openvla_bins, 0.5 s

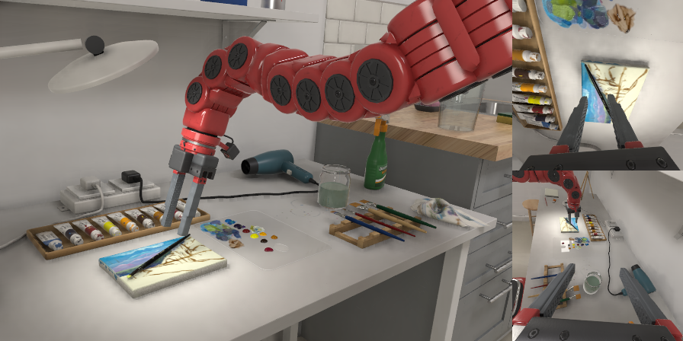R 302 -218 1076, -83 56 -6, -34 -40 85, 80. L -145 97 828, -29 95 9, 76 28 -59, 35. Camera 388, 5 -96 -27

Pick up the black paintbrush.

128 128 128 128 128 128 255 128 128 127 127 127 128 112
